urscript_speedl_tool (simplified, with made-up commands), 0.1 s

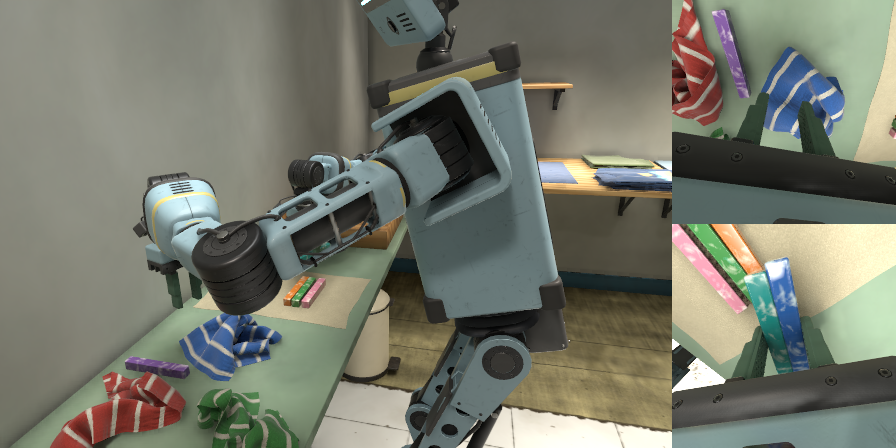R -85 472 1169, -1 100 -1, -79 0 61, 37. L -302 423 833, 1 100 0, 59 0 80, 34. Base. Camera 548, -1 32 95, 100 3 0

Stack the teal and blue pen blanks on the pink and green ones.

right: speedl(in_tool([0.058, -0.083, 0.002, 0.01, 0.00, -0.67]), a=5)
right: rq_move(253)
left: speedl(in_tool([0.024, -0.148, 0.003, -0.02, -0.02, -0.66]), a=5)
left: rq_move(176)
set_base([0.000, 0.000, 0.00])
